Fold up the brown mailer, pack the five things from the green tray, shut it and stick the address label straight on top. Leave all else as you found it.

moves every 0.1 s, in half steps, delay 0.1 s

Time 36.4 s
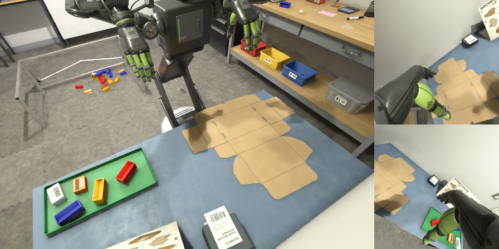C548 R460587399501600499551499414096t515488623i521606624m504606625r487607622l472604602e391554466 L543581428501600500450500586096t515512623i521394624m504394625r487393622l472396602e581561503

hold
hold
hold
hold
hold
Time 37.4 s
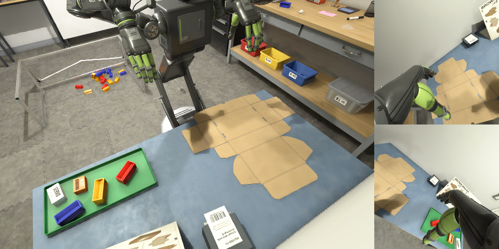C548 R461587397500600499551499414096t515488623i521606624m504606625r487607622l472604602e391554466 L545582427500600501450500586096t515512623i521394624m504394625r487393622l472396602e581561503

Lt500513493i500485492m500489494r500493496l500497498
Lt500519488i500480487m500483489r500487492l499491494
Lt500518487i500482486m500484488r500485489l498483486
L502498503t499511490r500485488l498483484
Lt500505494i500495494m500492493
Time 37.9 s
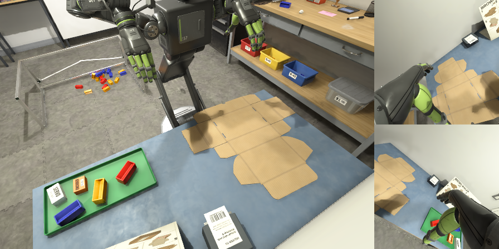C548 R461587398500600499551499414096t515488623i521606624m504606625r487607622l472604602e391555466 L545582427500600500450500586096t515533610i521374611m504376613r487378612l470383592e581561503

Lm500495496r500493494l499495494
Li500499499
Lr500498499
L497500502499500503500
L488504500500502509500
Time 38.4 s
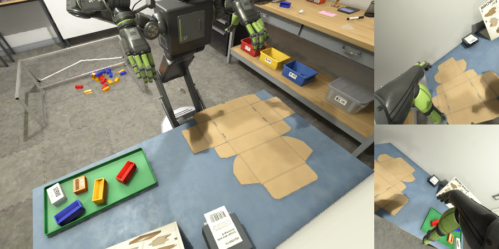C548 R461587398500600499551499414096t515488623i521606624m504606625r487607622l472604602e391555466 L545582427500600500450500586096t515536606i521370607m504370608r487369604l469375583e581561503

L477510499501504518500
L467514498501504527500e505512497
L458518498501504534500e508514498
L449516499501504543500e510522497
L436514499502504554500e510530494
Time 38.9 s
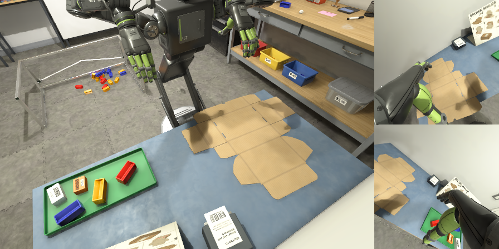C548 R461587397500600499551499414096t515488623i521606624m504606625r487607622l472604602e390554466 L535586426478597502454488588096t515536606i521370607m504370608r487369604l469375583e582563502

L429506500504504562500e512532493
L424496503508502569500e512536493
L423484506511498578500e511538491
L426468507516494587500e515546494
L435450506522490593500e515550494
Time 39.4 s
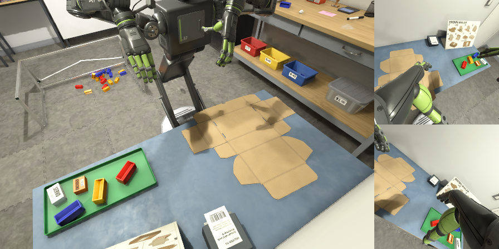C548 R461587397500600499551499414096t515488623i521606624m504606625r487607622l472604602e390555466 L513584426424565508472457586096t515536606i521370607m504370608r487369604l469375583e585572501

L448432501529486598500e515556498
L470418496536484606500e516558500
L497406486543484611500e515558503
L531404474550482614500e514564504
L565410460556480618500e514568504
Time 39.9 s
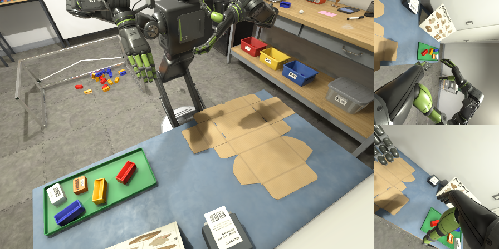C548 R461587398500600499551499414096t515488623i521606624m504606625r487607622l472604602e390554466 L503560423404473501521427565096t515536606i521370607m504370608r487369604l469375583e590586500

L599428447564480620500e511570508
L629454435571482623500e512568514
L652490427573484624500e508570514
L668530423576486625500e505572518
L671570425580486627500e503568519
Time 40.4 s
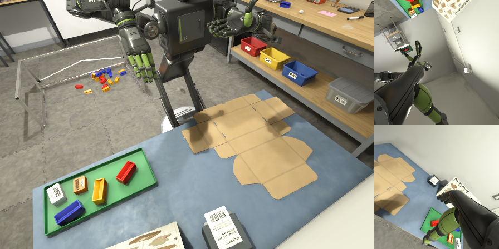C548 R461587398500600499551499414096t515488623i521606624m504606625r487607622l472604602e390555466 L538546404480417448585459533096t515536606i521370607m504370608r487369604l469375583e593604503

L659602437581486625500
L636616452575488619500
L607612470566488610500
L582598487557484603500e499518507
L564582501551482595500e502504503
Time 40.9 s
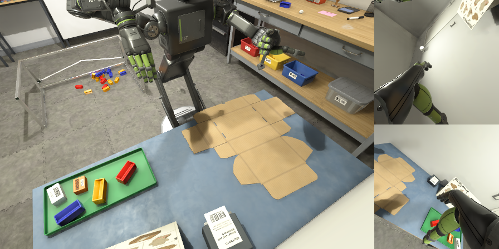C548 R461587398500600499551499414096t515488623i521606624m504606625r487607622l472604602e390555466 L577576389548489413584536542096t515536606i521370607m504370608r487369604l469375583e594617508

L552572512542478589500e504498503
L548572521538474584500e504498503
L550576529536470578500e506500506
L557588541540466572500e511500512
L566604553542464564500e518502520
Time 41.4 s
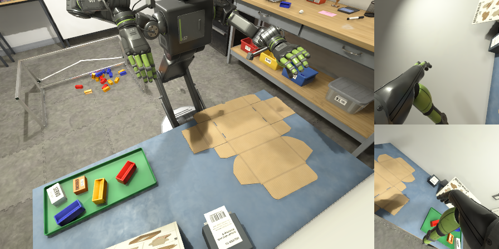C548 R461587398500600499551499414096t515488623i521606624m504606625r487607622l472604602e390555466 L591601394545560434527561574096t515536606i521370607m504370608r487369604l469375583e596617510

L575616566543464556500e523508529
L576622579546466550500e523512533
L570618589548468545500e522512536
L560608592545472539500e522510536
L549594592540476535500e521508534
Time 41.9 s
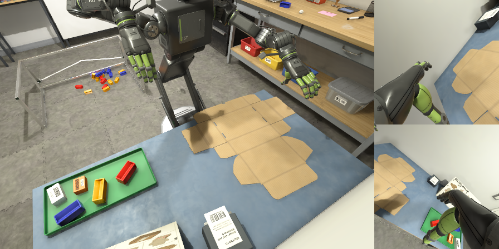C548 R461587398500600499551499414096t515488623i521606624m504606625r487607622l472604602e390555466 L609634415521596479477526594096t515536606i521370607m504370608r487369604l469375583e602620519

L539576586537480530500e517506531
L529558578531482524500e515504526
L522544564525486520500e510504522
L513530548518490515500e506502515
L509518532512494509500
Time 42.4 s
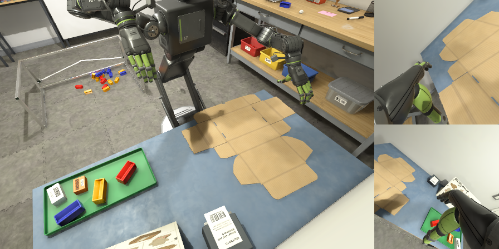C548 R461587398500600499551499414096t515488623i521606624m504606625r487607622l472604602e390555466 L616652436497600509459491591096t515536606i521370607m504370608r487369604l469375583e606622528

L504508516
L501500506
L499498503
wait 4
L499496503
hold
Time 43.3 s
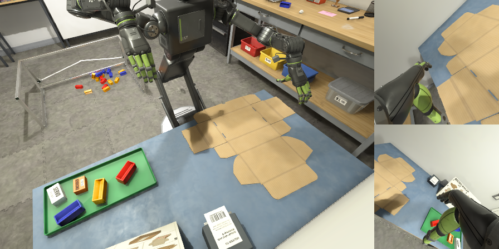C548 R461587398500600499551499414096t515488623i521606624m504606625r487607622l472604602e390555466 L617654439494599513458486590096t515536606i521370607m504370608r487369604l469375583e607623529

hold
L502496503
hold
hold
R497498502
R487502498499504498500
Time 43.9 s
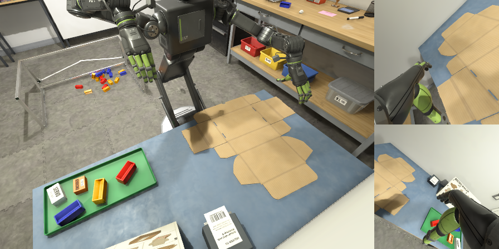C548 R461587398500600499551499414096t515488623i521606624m504606625r487607622l472604602e390555466 L617654440494599513458486590096t515536606i521370607m504370608r487369604l469375583e607623529

R473508492501508497500
R460518486503510496500
R448526481503514496500
R440536478503518494500
R435548477505520493500
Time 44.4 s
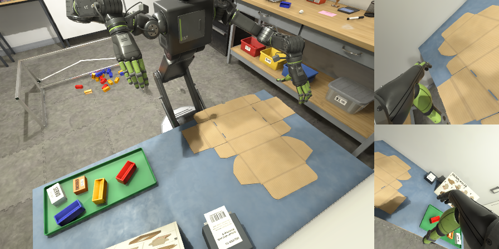C548 R453591394503600501544499410096t515488623i521606624m504606625r487607622l472604602e386561466 L617654440494599513458486590096t515536606i521370607m504370608r487369604l469375583e607623529

R436562476508520493500
R444576478510518492500
R457590480512518493500e485598485
R473602481513516495500
R493610483514512497500e509602475 Le500500500
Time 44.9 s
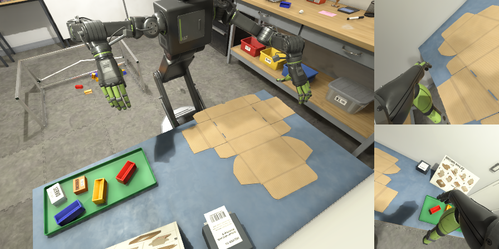C548 R438609387512599507527504404096t515488623i521606624m504606625r487607622l472604602e380583464 L617654440494599513458486590096t515536606i521370607m504370608r487369604l469375583e607623529

R518610488514508497500e521608468
R547608490512504498500e536604462
R568606494514500501500e551596456
R590592498511496503500
R609578499507492505500
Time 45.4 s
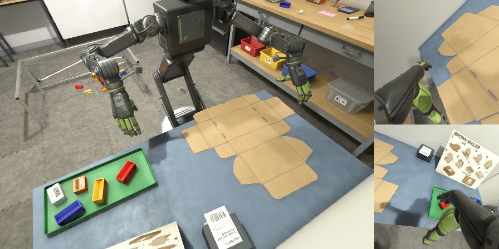C548 R445640383515597520521517404096t515488623i521606624m504606625r487607622l472604602e387609455 L617654439495599513458486590096t515536606i521370607m504370608r487369604l469375583e607623529

R621560504503488505500
R626544508499486507500
R626530512496486509500e590534457
R622516514494484510500e590520459
R616502516491484509500e585512464
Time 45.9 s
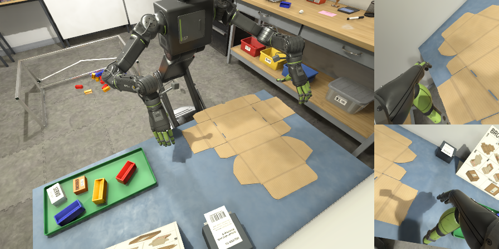C548 R476656384507597524530521407096t515488623i521606624m504606625r487607622l472604602e410626443 L617654439495599513458486590096t515536606i521370607m504370608r487369604l469375583e607623529

R604496518489486509500
R589490517488488507500 L499498503
R575488516490490506500
R558488514491492505500
R541490512493494504500
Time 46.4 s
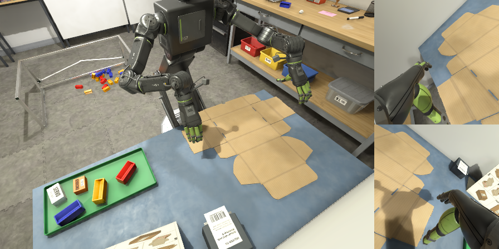C548 R503655387496599516540516410096t515488623i521606624m504606625r487607622l472604602e430628436 L617654440494599513458486590096t515536606i521370607m504370608r487369604l469375583e607623529

R523492508
hold
Re501494497
hold
hold
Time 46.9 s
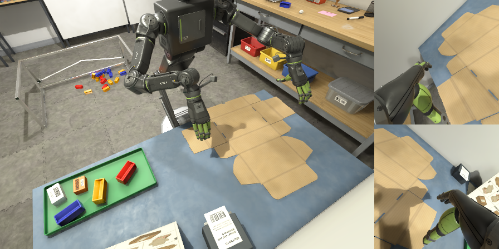C548 R508654389494599513542514410096t515488623i521606624m504606625r487607622l472604602e435627435 L617654440494599513458486590096t515536606i521370607m504370608r487369604l469375583e607623529

hold
hold
hold
R497496504
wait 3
R503532489 L506534490t500493507i500511509m500511509r500512509l503509510
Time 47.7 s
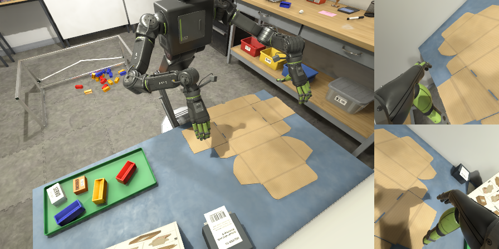C548 R508654389494599513542514410096t515488623i521606624m504606625r487607622l472604602e434627435 L617654440494599513458486590096t515536606i521370607m504370608r487369604l469375583e607623529

R508566477 L512572480501500502500t500488510i500512510m500512510r500513510l503510511
R508586482 L508592482i500513509m500512509r500512509l502511511
R504582491 L503588489t500492505i500513508m500512508r500511508l500511509
R500566500 L499568498t500495503i500512507m500512507r500511507l500510508
R499544503 L499546503t500496502i500505503m500505503r500505503l500504503
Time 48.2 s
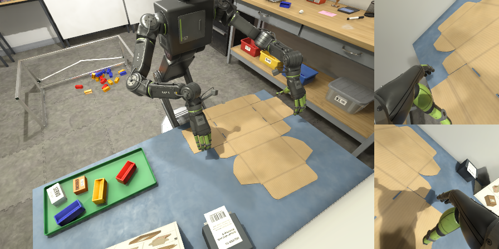C548 R510670385494599513542515410096t515488623i521606624m504606625r487607622l472604602e436633437 L619671436493599514458485590096t515524616i521386619m504385620r487384617l472389597e603628527

R499522503 L499522503497500499500t500496502i500504502m500504502r500505502l500503502
Lt500495503
Lt500494504i500501501m500500501
Lt500495501i500505501m500502500
Lt500499501i500501501m500501501
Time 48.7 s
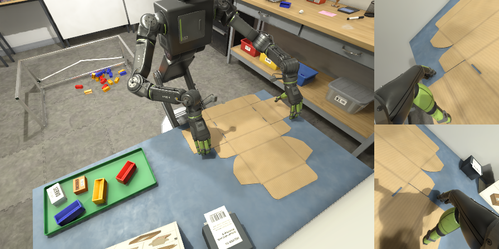C548 R510677385494599513542514410096t515488623i521606624m504606625r487607622l472604602e436635439 L619678436494599513458486590096t515516621i521393624m504392625r487393621l472395602e602631528

R499500503 L499500503t500492503i500503501m500503501
R498510501 L499510503t500499501i500498500m500500501
R498518501 L501518502
R497516504 L499510503m500499500
R497514506 L498506505t500501500
